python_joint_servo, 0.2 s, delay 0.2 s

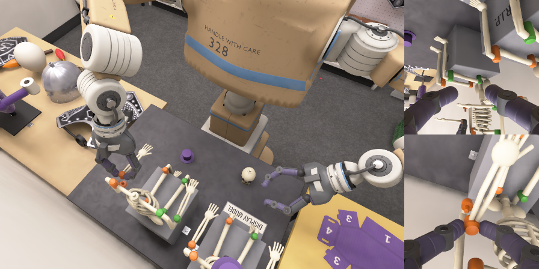R joints 119 -2 -115 61 -69 23 49, 532 -83 289, 28 6 -96, -30 95 -2, 12, tips 0 -14 146, 0 14 146. L joints 89 82 -89 131 -40 6 -7, 376 241 252, 41 -65 -64, 85 53 0, 28, tips 0 22 146, 0 -22 146. Torso joints 523. Base. Camera 610 195 832, -43 -27 -86, -52 85 0
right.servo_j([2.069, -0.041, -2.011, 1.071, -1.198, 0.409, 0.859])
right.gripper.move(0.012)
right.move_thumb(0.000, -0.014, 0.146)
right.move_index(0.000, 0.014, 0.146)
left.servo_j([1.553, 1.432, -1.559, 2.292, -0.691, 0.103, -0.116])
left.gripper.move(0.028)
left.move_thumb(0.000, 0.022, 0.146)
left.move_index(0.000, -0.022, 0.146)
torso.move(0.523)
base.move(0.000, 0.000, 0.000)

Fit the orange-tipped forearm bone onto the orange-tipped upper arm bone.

right.servo_j([2.042, -0.036, -2.022, 1.045, -1.174, 0.384, 0.857])
right.gripper.move(0.000)
right.move_thumb(0.000, -0.009, 0.144)
right.move_index(0.000, 0.007, 0.143)
left.servo_j([1.553, 1.433, -1.559, 2.292, -0.690, 0.104, -0.117])
